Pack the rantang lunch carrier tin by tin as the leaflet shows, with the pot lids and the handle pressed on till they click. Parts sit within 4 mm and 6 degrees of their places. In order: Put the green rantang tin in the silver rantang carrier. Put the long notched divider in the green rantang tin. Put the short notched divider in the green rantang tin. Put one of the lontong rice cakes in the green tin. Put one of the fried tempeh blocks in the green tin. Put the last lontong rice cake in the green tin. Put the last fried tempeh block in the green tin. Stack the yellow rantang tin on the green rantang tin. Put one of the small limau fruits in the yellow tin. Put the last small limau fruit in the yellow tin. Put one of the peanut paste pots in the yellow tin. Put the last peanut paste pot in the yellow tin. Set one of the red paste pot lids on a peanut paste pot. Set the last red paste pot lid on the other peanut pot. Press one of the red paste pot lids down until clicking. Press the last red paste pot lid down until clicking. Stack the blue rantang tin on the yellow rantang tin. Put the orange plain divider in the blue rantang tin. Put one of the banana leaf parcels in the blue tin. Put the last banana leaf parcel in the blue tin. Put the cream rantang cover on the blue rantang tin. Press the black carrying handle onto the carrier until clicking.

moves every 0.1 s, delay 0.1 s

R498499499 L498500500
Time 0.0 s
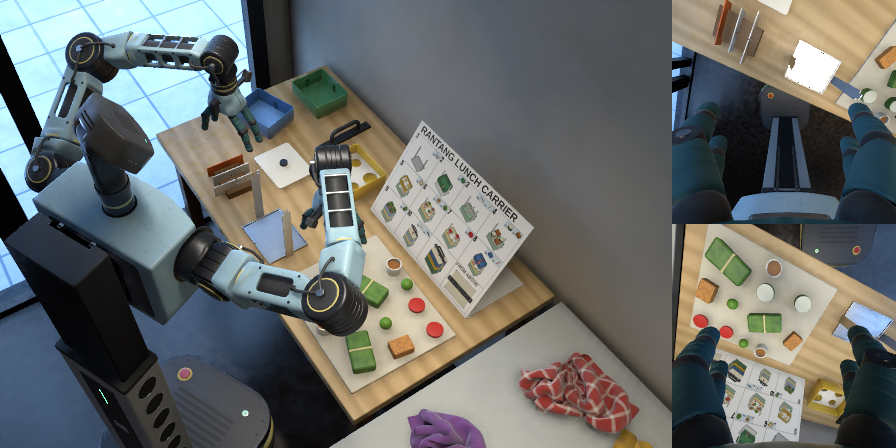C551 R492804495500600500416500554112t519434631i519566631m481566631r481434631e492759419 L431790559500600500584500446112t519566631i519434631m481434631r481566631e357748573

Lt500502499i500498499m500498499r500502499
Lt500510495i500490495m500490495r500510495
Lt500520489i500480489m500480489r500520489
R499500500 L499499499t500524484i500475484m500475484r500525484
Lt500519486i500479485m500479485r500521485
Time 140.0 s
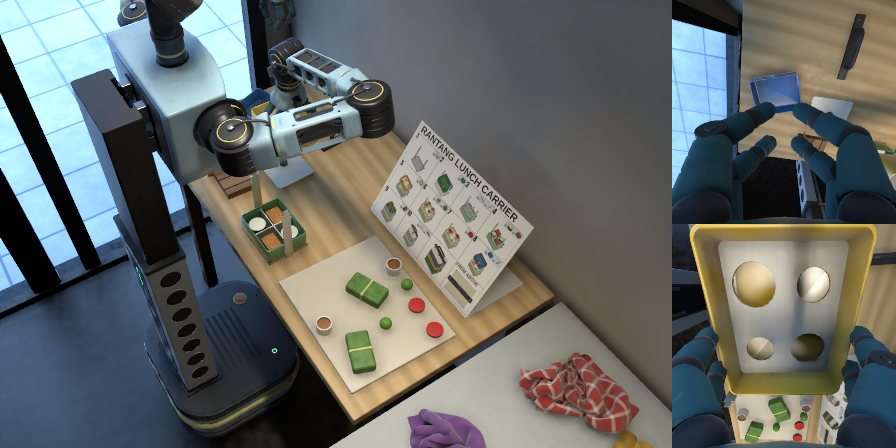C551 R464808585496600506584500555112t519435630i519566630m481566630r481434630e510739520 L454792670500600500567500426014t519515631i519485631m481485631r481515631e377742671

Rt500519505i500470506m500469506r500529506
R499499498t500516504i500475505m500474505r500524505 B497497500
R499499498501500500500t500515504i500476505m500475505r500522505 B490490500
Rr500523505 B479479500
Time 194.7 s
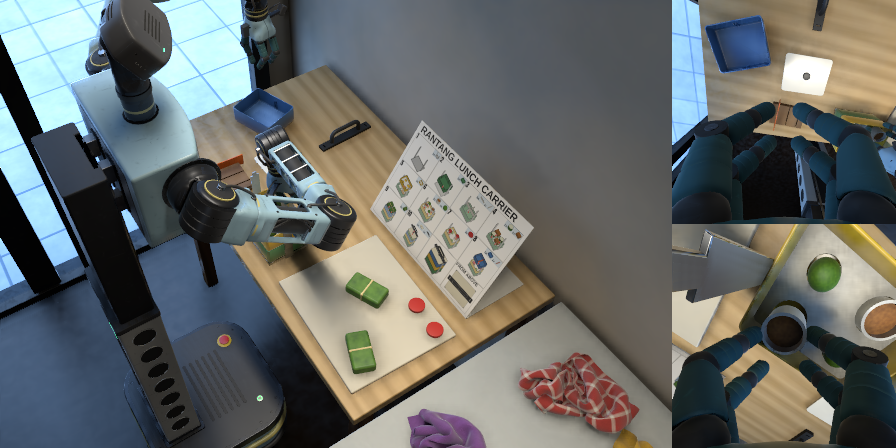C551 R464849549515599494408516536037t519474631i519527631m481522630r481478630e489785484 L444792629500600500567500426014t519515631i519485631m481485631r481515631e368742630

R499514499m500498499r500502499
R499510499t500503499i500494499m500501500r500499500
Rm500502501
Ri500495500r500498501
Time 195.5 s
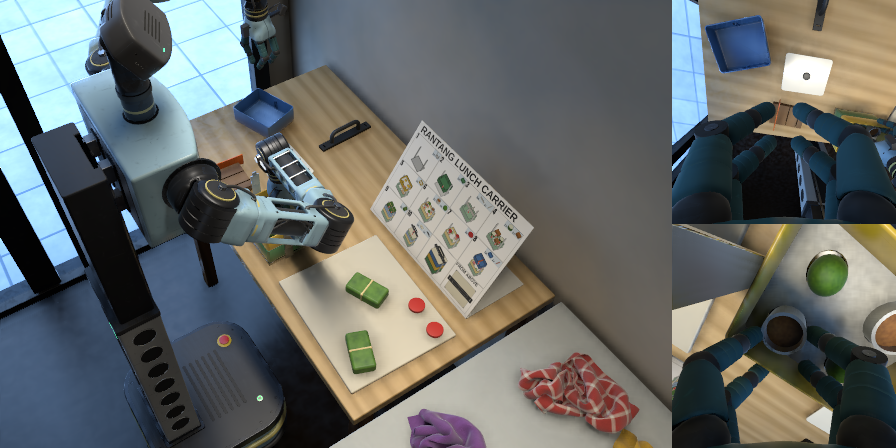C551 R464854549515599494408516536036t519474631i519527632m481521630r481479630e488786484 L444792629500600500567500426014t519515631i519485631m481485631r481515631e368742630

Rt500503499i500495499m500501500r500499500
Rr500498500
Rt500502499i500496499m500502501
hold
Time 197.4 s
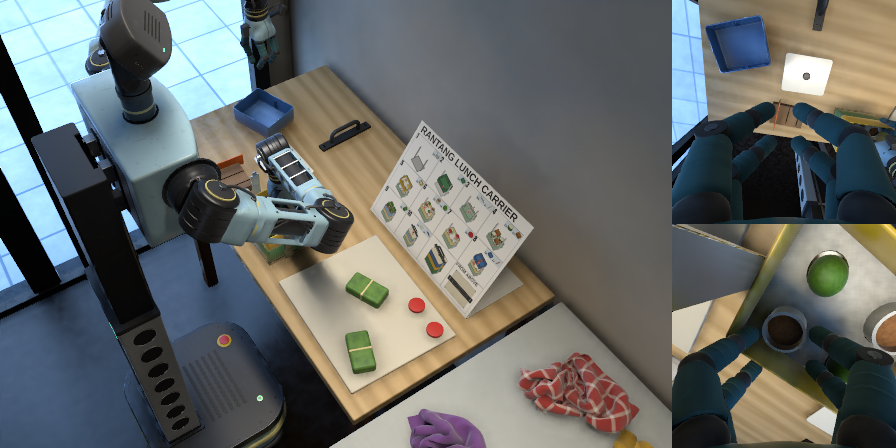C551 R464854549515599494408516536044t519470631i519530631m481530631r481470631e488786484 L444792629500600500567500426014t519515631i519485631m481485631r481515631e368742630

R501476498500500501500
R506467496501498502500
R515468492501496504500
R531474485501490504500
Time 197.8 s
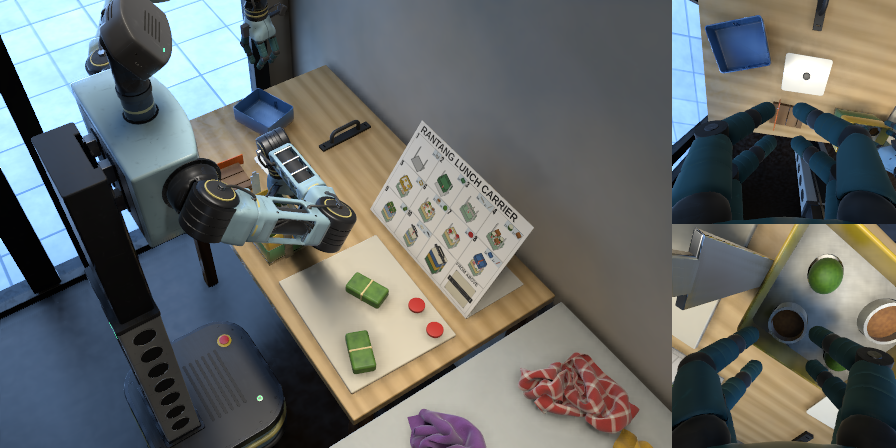C551 R465846549513599495407514535044t519470631i519530631m481530631r481470631e491783481 L444792629500600500567500426014t519515631i519485631m481485631r481515631e368742630

R547482478500484502500
R557493470500479501500
R560502465500476500500
R558509460500474501500
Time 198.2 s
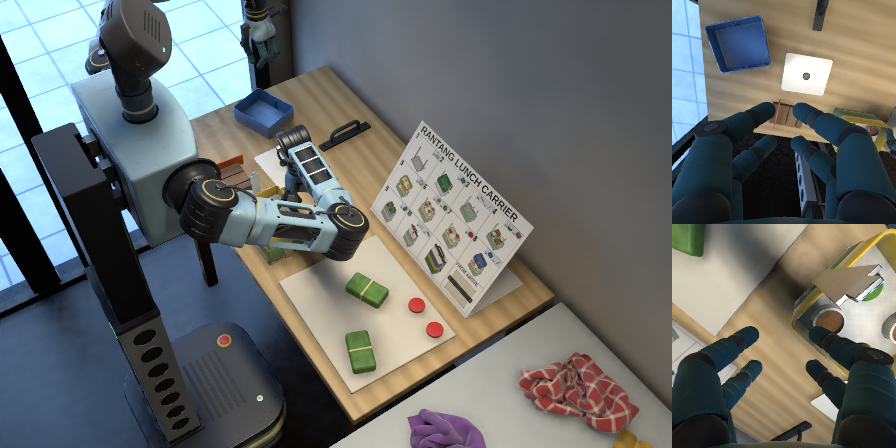C551 R481841542511599498402511517044t519470631i519530631m481530631r481470631e497777467 L445792629500600500567500426014t519515631i519485631m481485631r481515631e368742630

R556513457500472501500
R554516455500471501500
R553517454500471500500
R552518454499471500500
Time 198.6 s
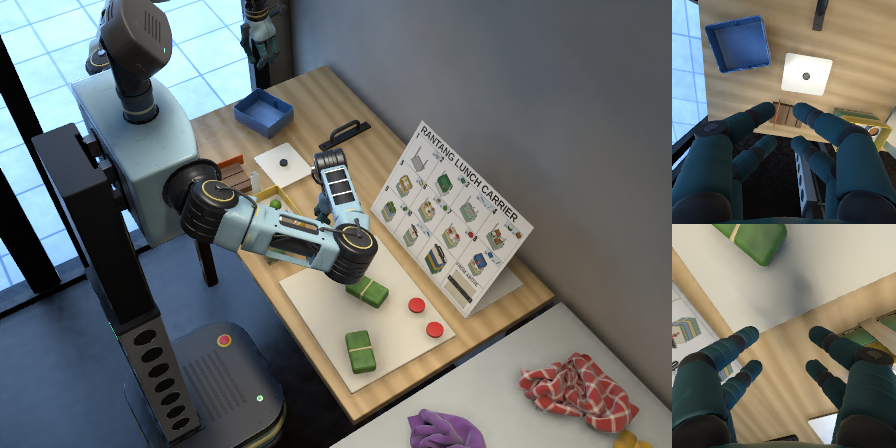C551 R500846528509600502402509484044t519470631i519530631m481530631r481470631e498772450 L444792629500600500567500426014t519515631i519485631m481485631r481515631e368742630

R552519453499471501500
R551519453499471501500
R551519453499471501500e496491479
R551519454499471501500
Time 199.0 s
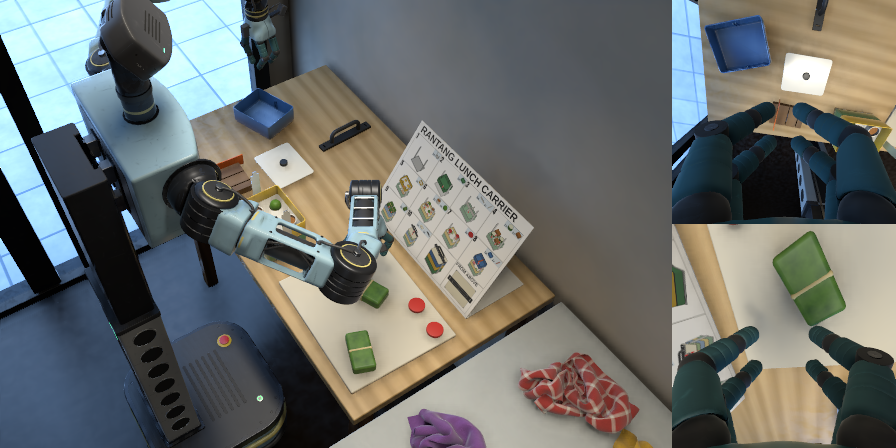C551 R518852512507600504413507452044t519470631i519530631m481530631r481470631e497769440 L445792629500600500567500426014t519515631i519485631m481485631r481515631e368742630

R551519455499471501500
R546518458499474501500
R539515464499478500500
R524509476499485499500
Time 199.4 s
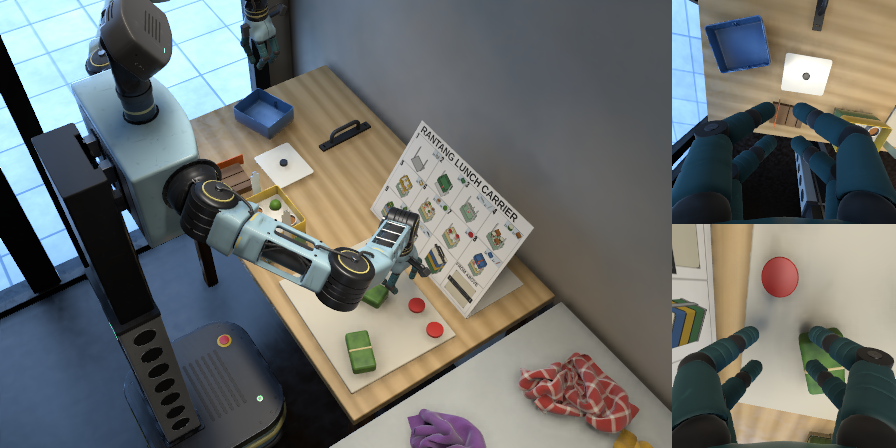C551 R535859497503600504433505426044t519470631i519530631m481530631r481470631e496768438 L445792629500600500567500426014t519515631i519485631m481485631r481515631e368742630

R511504488
hold
hold
hold
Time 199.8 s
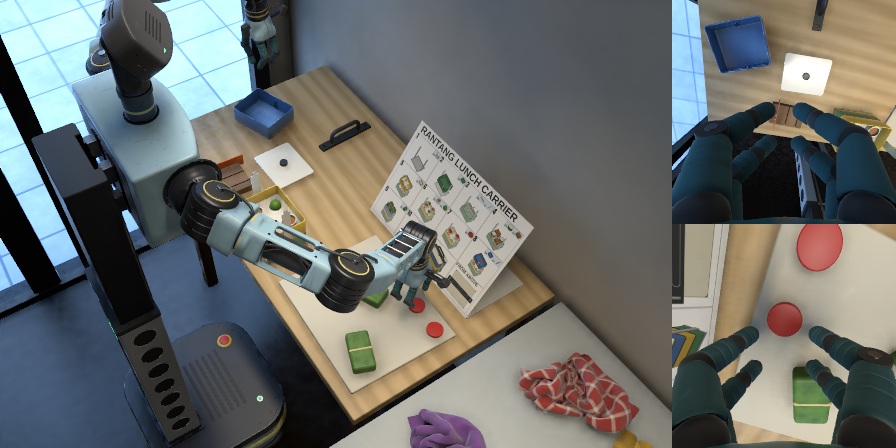C551 R540861493503600504440505420044t519470631i519530631m481530631r481470631e496769438 L445792629500600500567500426014t519515631i519485631m481485631r481515631e368742630

hold
hold
R499499501
hold
hold
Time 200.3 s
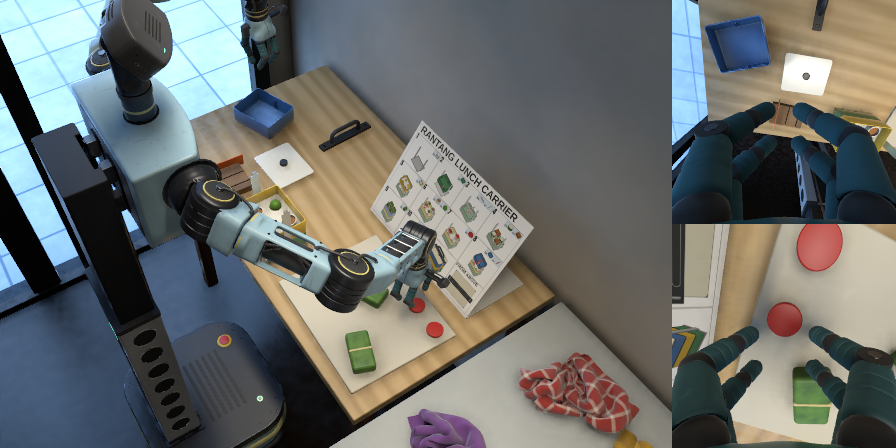C551 R540861493504600504440505420044t519470631i519530631m481530631r481470631e496769438 L445792629500600500567500426014t519515631i519485631m481485631r481515631e368742630

hold
R499508500t500495500i500505500m500505500r500495500
R499516500
R498522500m500505500
R498523501
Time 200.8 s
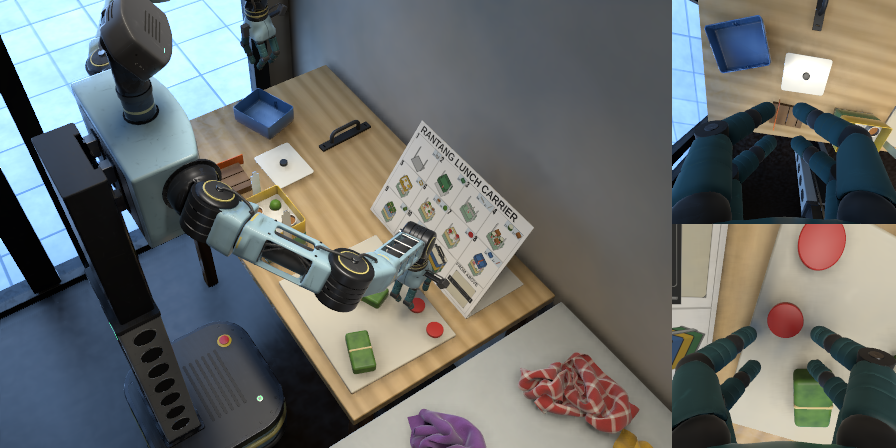C551 R540864493503600504440505420051t519466631i519534631m481533631r481467631e496771440 L445792629500600500567500426014t519515631i519485631m481485631r481515631e368742630

R499519500
R499515500
R499509499
hold
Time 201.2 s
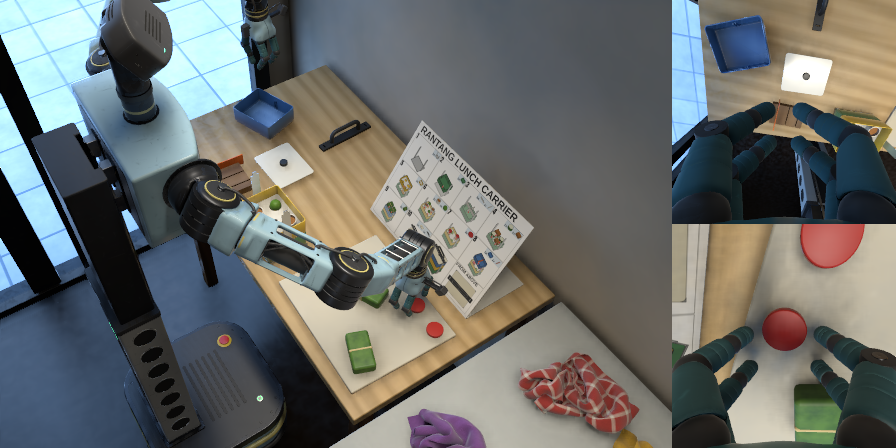C551 R540871493503600504440505420053t519465631i519535631m481535631r481465631e496774443 L445792629500600500567500426014t519515631i519485631m481485631r481515631e368742630

hold
hold
Rt500505500i500495500m500495500r500505500
hold
Rt500505500i500495500m500495500r500505500
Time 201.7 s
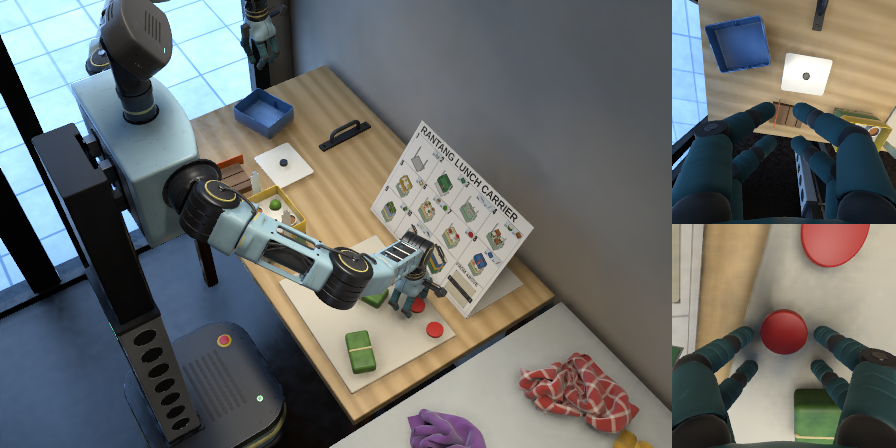C551 R539871493504600504440505420050t519467631i519533631m481533631r481467631e496774443 L445792629500600500567500426014t519515631i519485631m481485631r481515631e368742630

Rt500505500i500495500m500495500r500505500
Rt500502500i500498500m500498500r500502500
Rt500505499i500493499m500492499r500508499
Rt500502500i500497500m500497500r500503500
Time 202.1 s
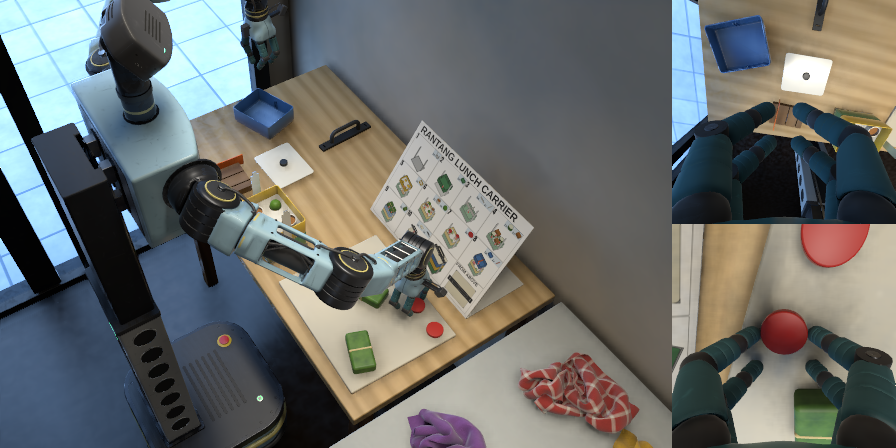C551 R540871493504600504440505420041t519472631i519529631m481529631r481471631e496774443 L445792629500600500567500426014t519515631i519485631m481485631r481515631e368742630

Rt500505499i500492499m500493499r500507499
Rt500508498i500488497m500490497r500510497
hold
R499497500i500490498m500495499r500506499
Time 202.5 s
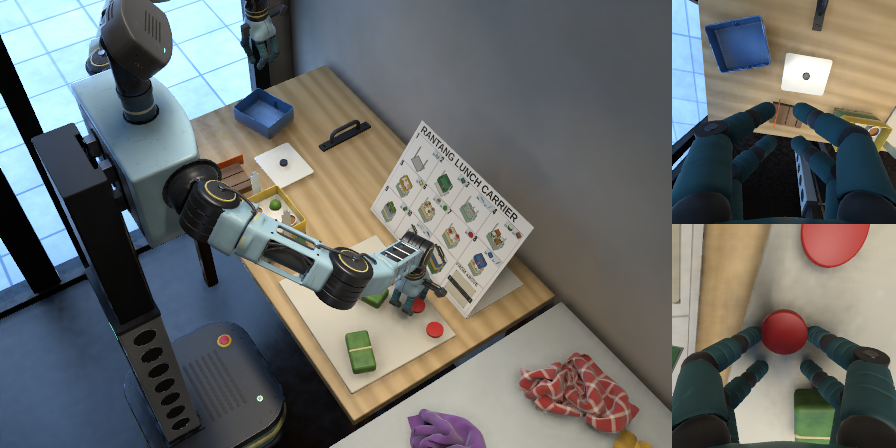C551 R540871493504600504440505420037t519474631i519527631m481520629r481480630e496774443 L445792629500600500567500426014t519515631i519485631m481485631r481515631e368742630

R498486501500499500500t500505500i500492499m500501501r500500501
R495474503500497500500t500504500i500494499m500504502r500496502
R485463511500491500500t500503500i500495499m500505501r500495501
R472459520500483501500m500505501r500495501
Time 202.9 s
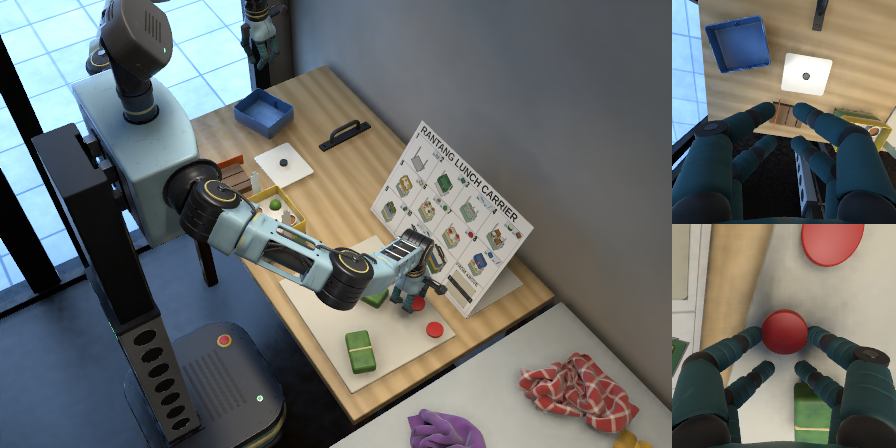C551 R539866494504600504442505419038t519474631i519527631m481519630r481481630e496771439 L445792629500600500567500426014t519515631i519485631m481485631r481515631e368742630

R461462529500476501500t500503499i500496499
R454468534500471501500t500502500m500503501r500497501
R452474537500469501500i500497499e505492507
R450478538500469501500r500498500e507494514
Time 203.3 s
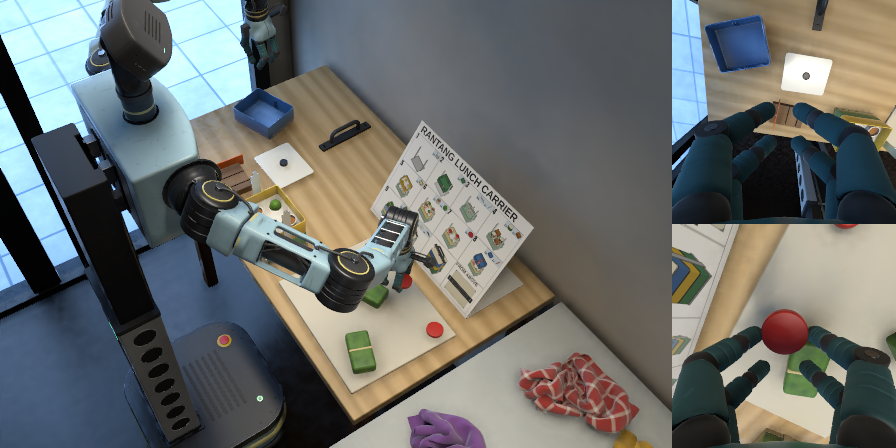C551 R526854504503600505466505406038t519473631i519528631m481524631r481477631e496767438 L445792629500600500567500426014t519515631i519485631m481485631r481515631e368742630

R450480538500469501500i500497500m500501500
R450481537500469501500m500501500
R450481537500469501500r500499500
R450482537500469501500
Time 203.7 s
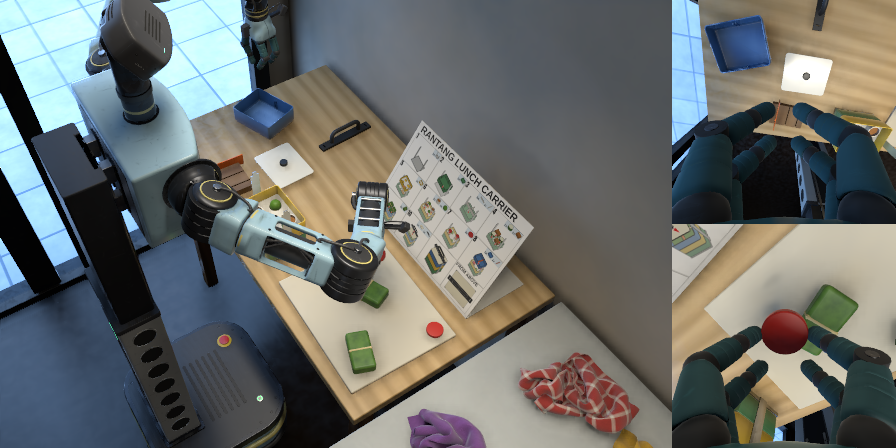C551 R510847517501600505502505400039t519474631i519528631m481525631r481476631e499766444 L445792629500600500567500426014t519515631i519485631m481485631r481515631e368742630

R451482537500469500500
R451482537500469500500
R450482537500469501500
R449481537501469501500
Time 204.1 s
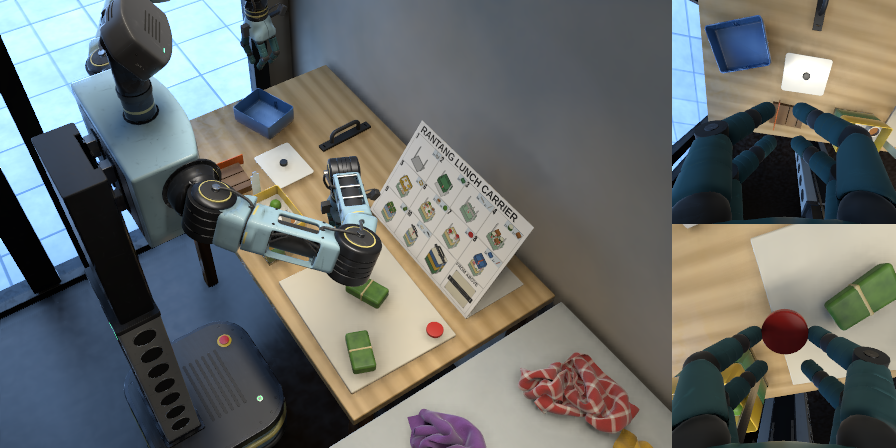C551 R493841530499600504538504408039t519474631i519528631m481525631r481476631e501766455 L445792629500600500567500426014t519515631i519485631m481485631r481515631e368742630

R448481536501469501500
R447482535501469500500
R444484532500470500500e496497549
R441486527500472500500
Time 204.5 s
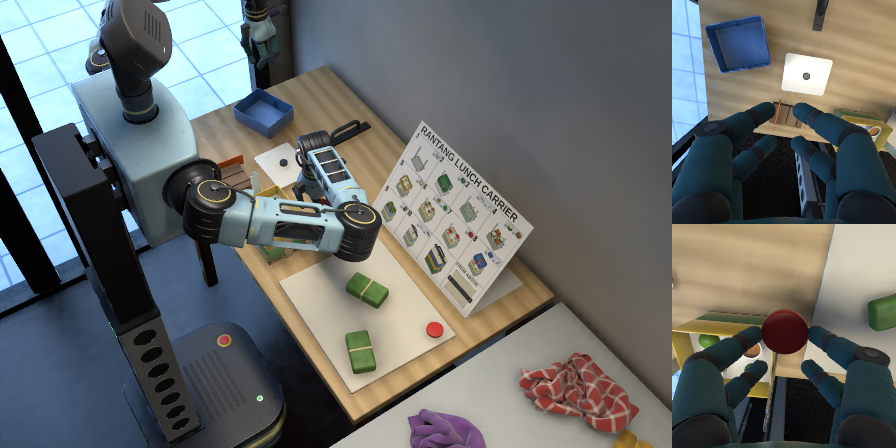C551 R475835542497600504569505428039t519474631i519528631m481525631r481476631e501766471 L445792629500600500567500426014t519515631i519485631m481485631r481515631e368742630

R437492518500475501500
R435498509500478501500
R436508500500481501500
R441517495501484501500
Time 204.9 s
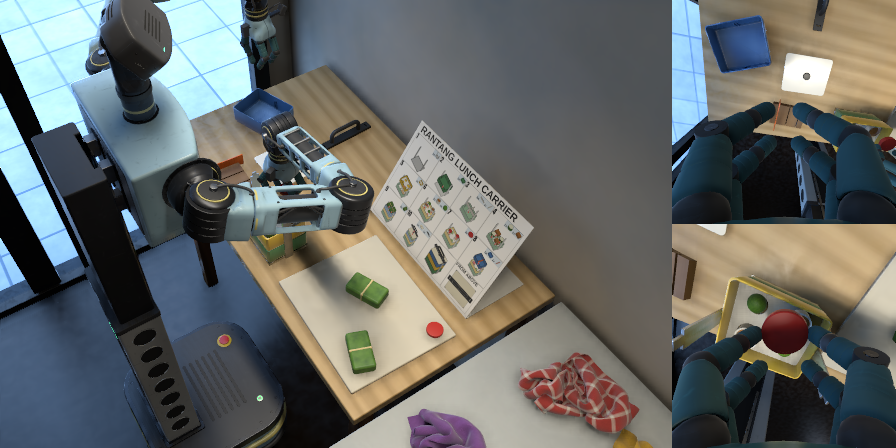C551 R454833549496600502587504451039t519474631i519528631m481525631r481476631e496767485 L444792629500600500567500426014t519515631i519485631m481485631r481515631e368742630

R456527494501488501500
R473532495
R488525497
R496514498
